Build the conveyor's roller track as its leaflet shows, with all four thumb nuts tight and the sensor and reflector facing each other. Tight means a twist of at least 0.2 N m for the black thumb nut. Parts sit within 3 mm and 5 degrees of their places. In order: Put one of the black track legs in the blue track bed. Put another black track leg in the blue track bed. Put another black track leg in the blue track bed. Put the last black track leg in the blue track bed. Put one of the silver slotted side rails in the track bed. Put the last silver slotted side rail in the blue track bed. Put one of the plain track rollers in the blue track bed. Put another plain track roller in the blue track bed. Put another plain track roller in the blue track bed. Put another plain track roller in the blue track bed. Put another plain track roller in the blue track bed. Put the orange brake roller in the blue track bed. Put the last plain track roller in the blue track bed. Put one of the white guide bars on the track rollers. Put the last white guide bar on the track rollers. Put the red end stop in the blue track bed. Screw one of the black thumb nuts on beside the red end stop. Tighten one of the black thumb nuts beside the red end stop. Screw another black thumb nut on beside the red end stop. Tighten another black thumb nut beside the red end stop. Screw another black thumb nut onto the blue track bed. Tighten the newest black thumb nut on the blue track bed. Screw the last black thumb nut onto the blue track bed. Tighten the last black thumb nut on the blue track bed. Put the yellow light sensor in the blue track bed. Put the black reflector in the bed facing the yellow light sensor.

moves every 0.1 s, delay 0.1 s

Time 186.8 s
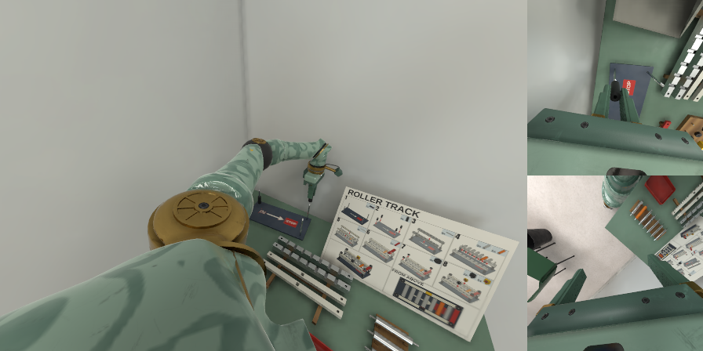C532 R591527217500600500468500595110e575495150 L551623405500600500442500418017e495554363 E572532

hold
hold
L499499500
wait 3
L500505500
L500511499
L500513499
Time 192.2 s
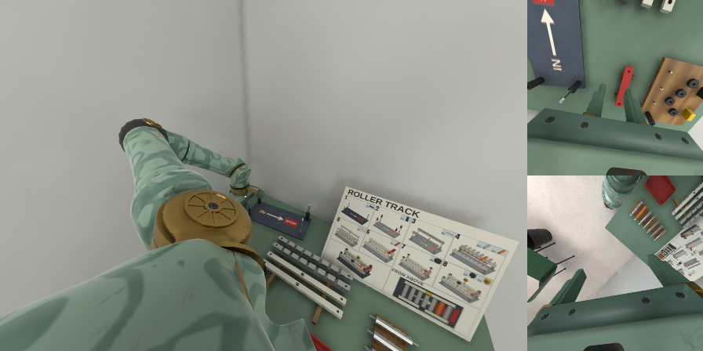C532 R591527217500600500468500595110e575495150 L474634383501600500442501418032e431536345 E572532

L443504484e476492472
L443505484e478494472
L443506485e480497473
L448507486e483500476
L466513491e491506488
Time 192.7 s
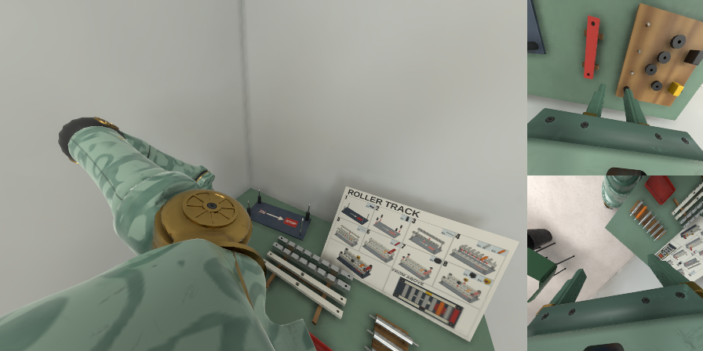C532 R591527217500600500468500595110e575495150 L444637375501600500442501418032e418532330 E572532

L485518496e498511500
L497513500e501509504
hold
hold
L500499499
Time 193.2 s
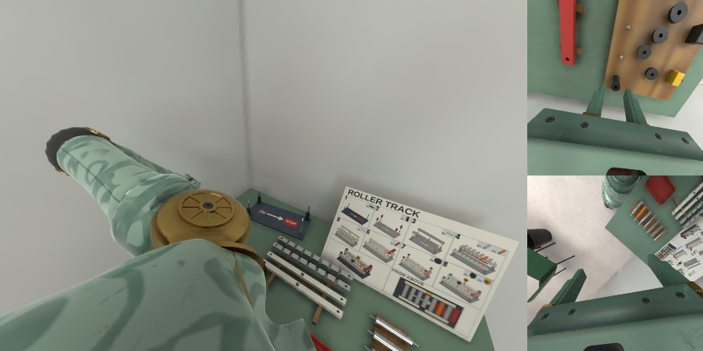C532 R591527217500600500468501595110e575495150 L434643372501600500442500418032e415535327 E572532

L500501499
L500508500
L500514500
L500517500
L501516500
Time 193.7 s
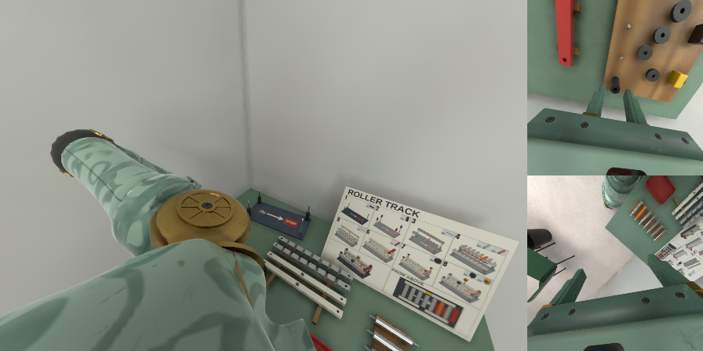C532 R591527217500600500468500595110e575495150 L434646372501600500443500418032e416537328 E572532

L501510500
L500503499
hold
hold
hold
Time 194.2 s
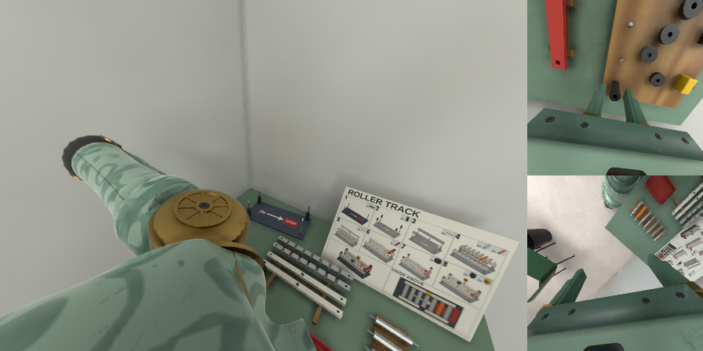C532 R591527217500600500468500595110e575495150 L435651372501600500443500418032e417540330 E572532

L500500500500500500468
hold
hold
hold
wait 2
L500490500
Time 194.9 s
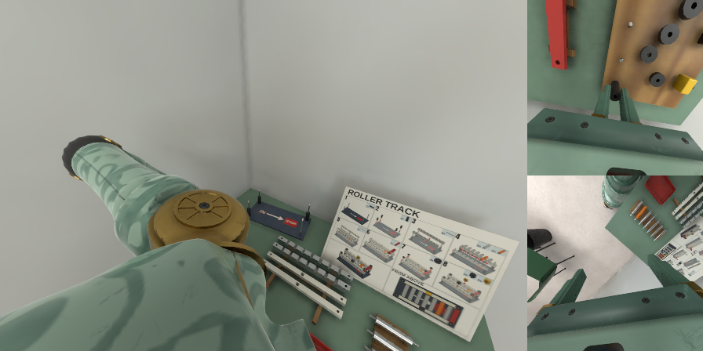C532 R591527217500600500468500595110e575495150 L435651372501600500443500418017e417540330 E572532

L502480500e498488495
L513473501500503500500e500483496
L527470502500506500500e504481501
L541476503499509500500e510486511
L551484504499511500500e515493519
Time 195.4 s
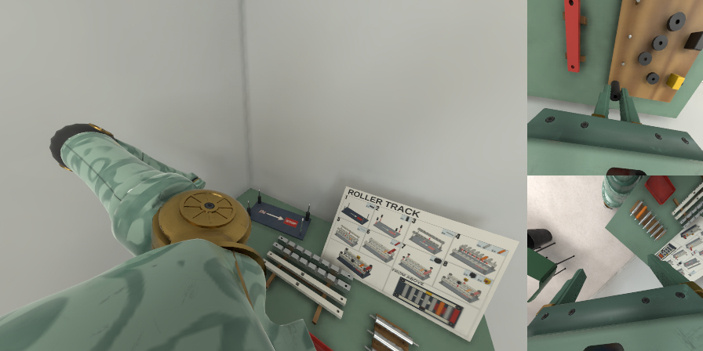C532 R591526217500600500468501595110e575495150 L440640373500600500439500421017e417533329 E572532

L555489505500512500500e518498523
L555489504500512500500e519501523
L554488504500511500500e521502523
L554488504500511500500e522505523
L555489504500512499500e524507523
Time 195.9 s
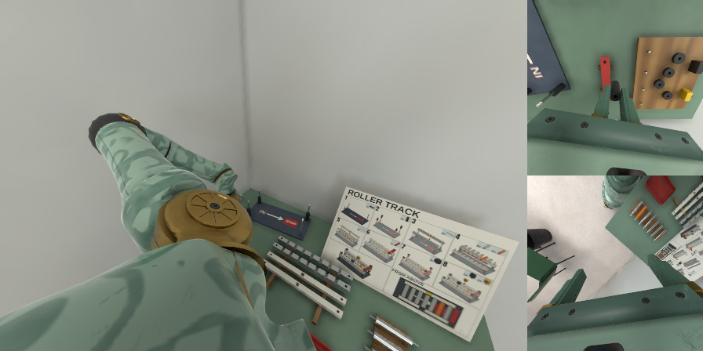C532 R591527217500600500468501595110e575495150 L468633375500600500424499435017e427532340 E572532

L555488504500512499500e524510522
L554488504500511500500
L554488505500511500500
L554489504500512500500
L554488504501512499500
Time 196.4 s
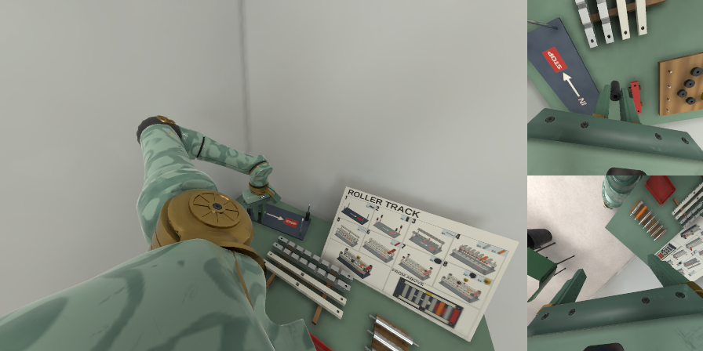C532 R591527217500600500468501595110e575495150 L498627378499600499412499453017e441537353 E572532

L554488504501512499500
L554488504500512500500
L554488504500511500500
L552490504500511500500
L540498503500509499500
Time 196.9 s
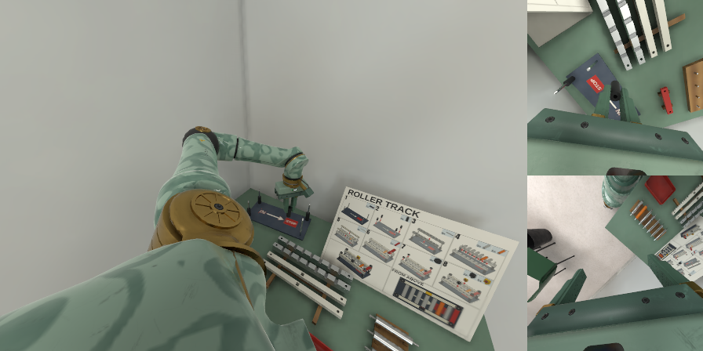C532 R591527217500600500468501595110e575495150 L527621381499600499404499474017e461546362 E572532

L525507502501505499500
L511509501
L503507500501501500500
L499503500
L499501500
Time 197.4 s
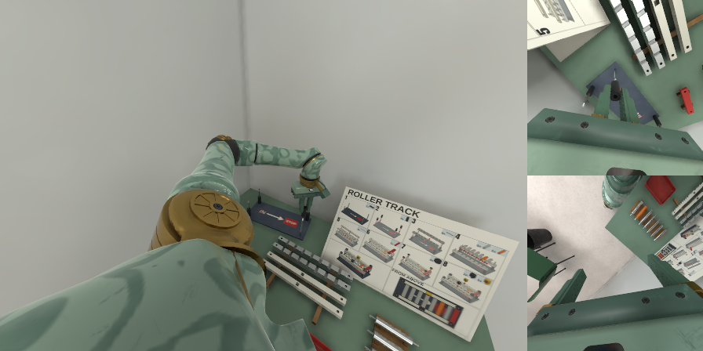C532 R591527217500600500468501595110e575495150 L539623382500600500402500483017e472552364 E572532

hold
hold
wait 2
L500505499
L500510499
L499512499
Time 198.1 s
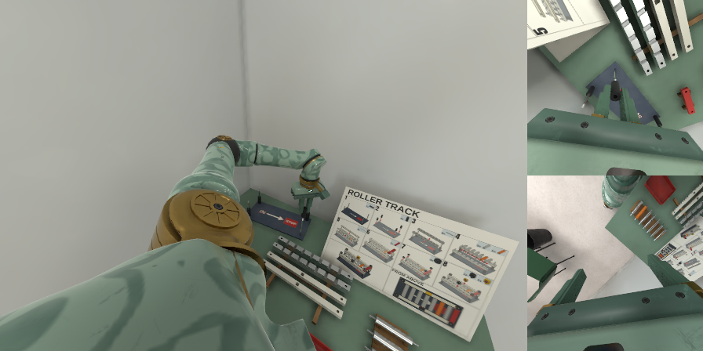C532 R591527217500600500468500595110e575495150 L539624382500600500401500483017e472552364 E572532

L499513499
L500518499499500500500
L500523499
L500530499
L500534499
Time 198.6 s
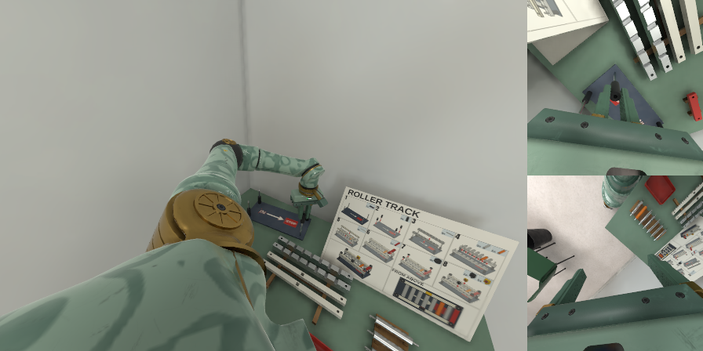C532 R591527217500600500468500595110e575495150 L539633382500600499401499483017e474555364 E572532

L500535499e511510499
L500534499
L500526499
L499517499
L499508499
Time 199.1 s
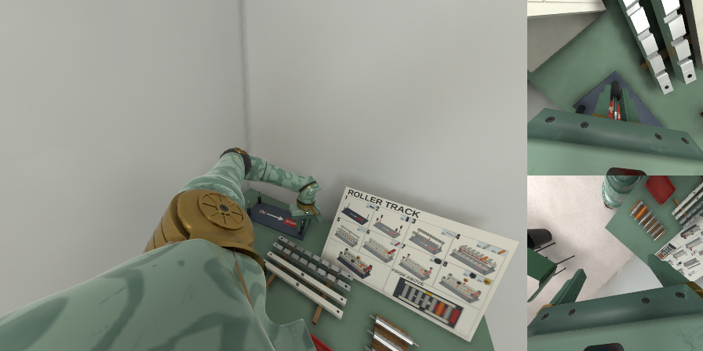C532 R591527217500600500468500595110e575495150 L539650382499600499401499483017e479561363 E572532

hold
hold
hold
L500500499500500501515
hold
L500499499
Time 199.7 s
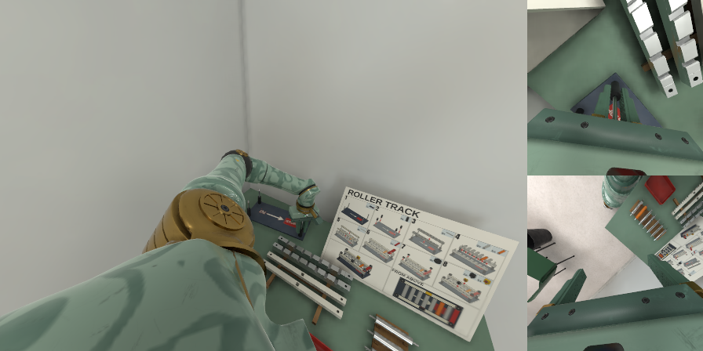C532 R591527217500600500468500595110e575495150 L539653382499600499401499483024e480562363 E572532

hold
hold
hold
L500491500
L500480500500500499497
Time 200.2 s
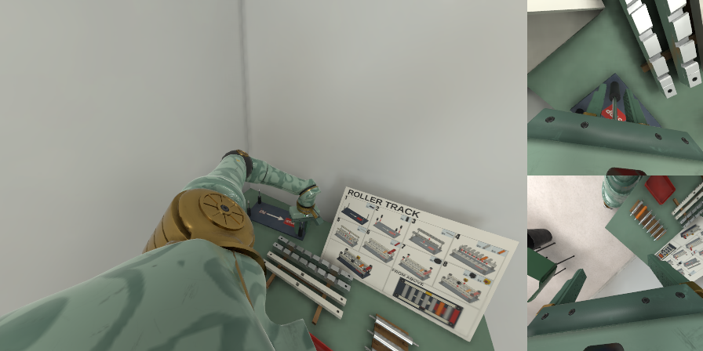C532 R591527217500600500468500595110e575495150 L539652382499600499401499483032e480562363 E572532

L500465500
L500454499500500500500
L500451494
L501454485
L504468469
